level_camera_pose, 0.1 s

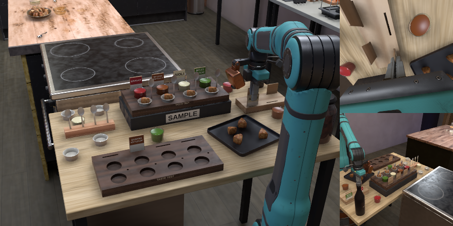R 310 714 1369, 0 100 -1, 32 0 -95, 3. Camera 1587, 0 50 87, 100 0 0
R577678592500600499532500405003

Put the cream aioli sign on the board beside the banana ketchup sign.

R577673592500600499532500405005
